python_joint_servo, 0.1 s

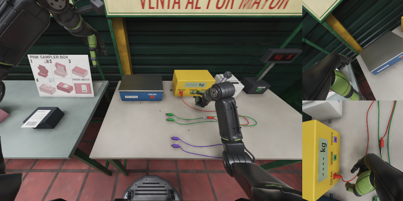R joints 30 23 -5 110 23 -102 138, 566 -265 918, 74 49 -45, -4 -64 -76, 16, tips 15 25 125, 15 68 125, 6 44 74, -10 40 66, -22 39 60. L joints 103 43 -66 90 73 -97 43, 545 222 1159, 0 0 -100, -100 0 0, 96, tips 15 12 123, 21 -106 124, 4 -106 125, -13 -107 122, -28 -104 102. Torso joints 371. Base. Camera 104 0 1341, 70 0 -71, 0 -100 0
right.servo_j([0.519, 0.396, -0.086, 1.924, 0.400, -1.776, 2.412])
right.gripper.move(0.016)
right.move_thumb(0.015, 0.025, 0.125)
right.move_index(0.015, 0.068, 0.125)
right.move_middle(0.006, 0.044, 0.074)
right.move_ring(-0.010, 0.040, 0.066)
right.move_little(-0.022, 0.039, 0.060)
left.servo_j([1.806, 0.745, -1.150, 1.579, 1.272, -1.701, 0.751])
left.gripper.move(0.096)
left.move_thumb(0.015, 0.012, 0.123)
left.move_index(0.021, -0.106, 0.124)
left.move_middle(0.004, -0.106, 0.125)
left.move_ring(-0.013, -0.107, 0.122)
left.move_little(-0.028, -0.104, 0.102)
torso.move(0.371)
base.move(0.000, 0.000, 0.000)

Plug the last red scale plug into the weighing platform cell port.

right.servo_j([0.400, 0.491, -0.038, 2.027, 0.461, -1.625, 2.288])
right.move_index(0.015, 0.069, 0.126)
right.move_little(-0.021, 0.039, 0.059)
